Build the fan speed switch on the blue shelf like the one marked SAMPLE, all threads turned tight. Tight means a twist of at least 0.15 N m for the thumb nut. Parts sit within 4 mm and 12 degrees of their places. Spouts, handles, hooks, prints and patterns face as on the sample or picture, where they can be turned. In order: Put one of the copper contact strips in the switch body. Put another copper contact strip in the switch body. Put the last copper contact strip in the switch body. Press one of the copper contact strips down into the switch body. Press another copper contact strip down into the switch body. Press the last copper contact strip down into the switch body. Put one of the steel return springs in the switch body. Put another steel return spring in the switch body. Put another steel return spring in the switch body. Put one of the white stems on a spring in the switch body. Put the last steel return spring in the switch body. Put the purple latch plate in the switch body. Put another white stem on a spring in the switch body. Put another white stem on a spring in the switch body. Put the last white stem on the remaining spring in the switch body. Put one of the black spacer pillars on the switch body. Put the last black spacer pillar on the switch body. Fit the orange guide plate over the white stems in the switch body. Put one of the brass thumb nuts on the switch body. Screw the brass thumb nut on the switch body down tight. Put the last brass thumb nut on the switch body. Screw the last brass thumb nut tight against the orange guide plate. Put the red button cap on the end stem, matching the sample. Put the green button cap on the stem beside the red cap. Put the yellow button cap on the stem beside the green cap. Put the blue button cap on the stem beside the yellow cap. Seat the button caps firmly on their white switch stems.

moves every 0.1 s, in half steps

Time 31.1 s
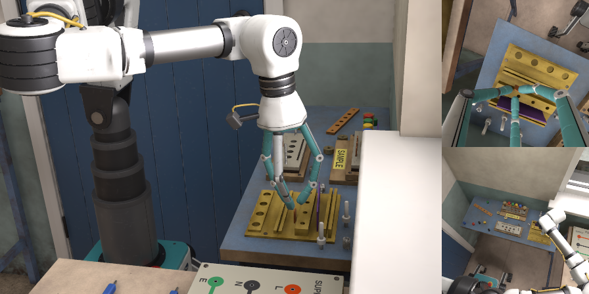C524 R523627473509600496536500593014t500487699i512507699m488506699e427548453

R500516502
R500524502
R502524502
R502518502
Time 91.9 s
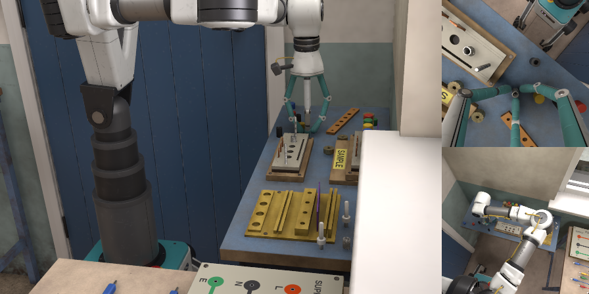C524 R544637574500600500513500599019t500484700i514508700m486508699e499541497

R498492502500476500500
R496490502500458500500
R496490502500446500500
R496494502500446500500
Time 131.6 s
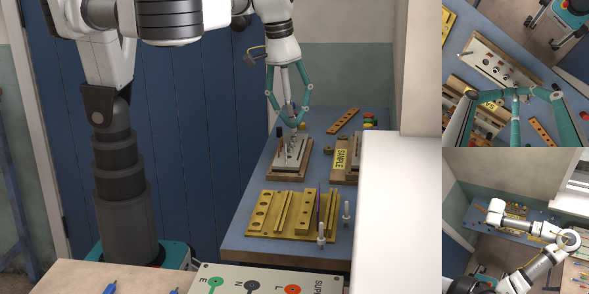C524 R533622550512599500512498599003t500493700i507504700m493505700e477540473

hold
R496500500
R500500500
R500504502
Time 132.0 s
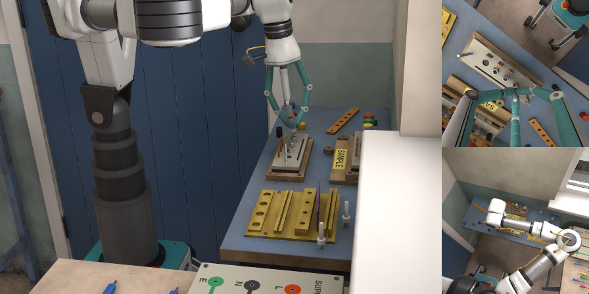C524 R532622550512599500512498599003t500493700i507504700m493505700e476540472

R500504502
hold
R500502502
hold
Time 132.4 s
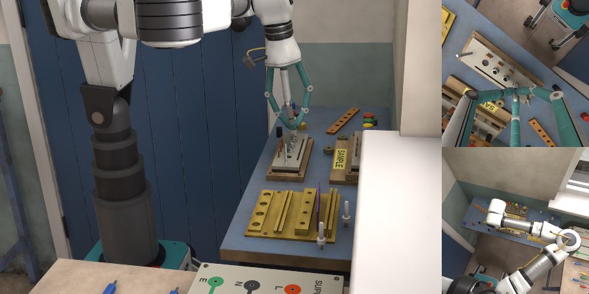C524 R533623550512599500512498599003t500493700i507504700m493505700e477540472

hold
hold
R498502502t500501500i499499500m502498500
R498504502m501499500
R498508502t500501500
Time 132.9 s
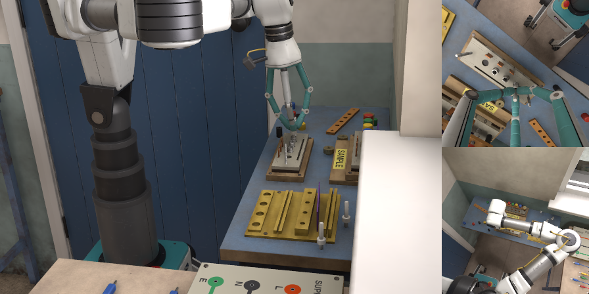C524 R533623550512599500512498599005t500492700i508505701m492505701e477541472

R498508502
hold
hold
hold
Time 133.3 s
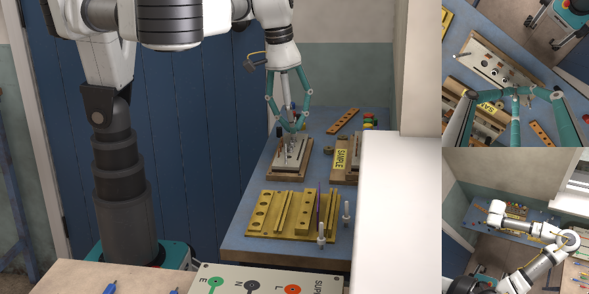C524 R533625550512599500512498599005t500492700i508505701m492505701e477541472

hold
Rt500498499i502501499m498501499
hold
Rt500498499i502501499m498501499
Rt500497500i504502501m496502501
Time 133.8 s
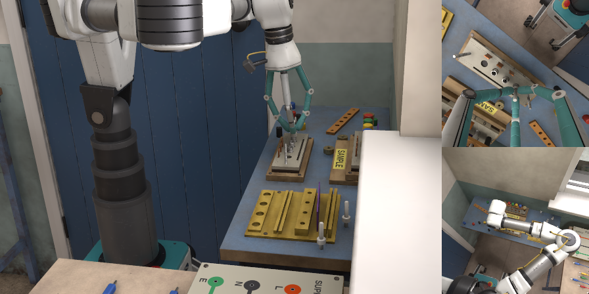C524 R533625550512599500512498599009t500490699i510506700m490506700e477541472

Rt500496500i504502500m497502500
Rt500496500
Rt500497500m499500499
Rt500498500
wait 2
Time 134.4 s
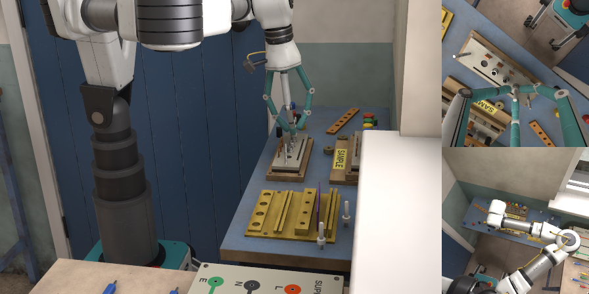C524 R533625550512599500512498599018t500485699i513508700m487508699e477541472

R500482504
R500462502
R500438498
R502424490498498496500
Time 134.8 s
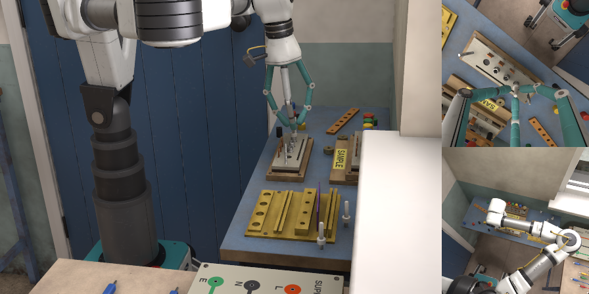C524 R533622550512599500512498599018t500485699i513508700m487508699e476539472

R509436472494494492500e472466485
R519460450490490486500
R530492421487484480500
R537516397483480476500
